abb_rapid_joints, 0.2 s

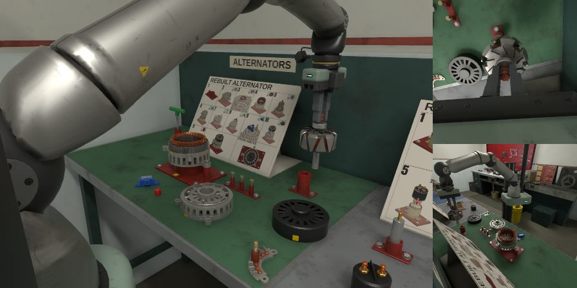R joints 67 53 14 52 -11 76 -72, 369 -600 217, 0 0 -100, 28 -96 0, 14. Torso joints 546. Base. Camera -272 -118 404, 90 -29 -32, -31 -95 -1
MoveAbsJ [67.0,53.3,13.5,51.5,-11.1,76.3,-72.5], vmax, fine, tool0;
g_MoveTo 13.8;
Set_torso [545.6];
Set_base [0.0,0.0,0.0];

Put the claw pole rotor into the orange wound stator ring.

MoveAbsJ [63.6,48.7,13.8,56.9,-10.6,75.4,-68.1], vmax, fine, tool0;
g_MoveTo 0.0;
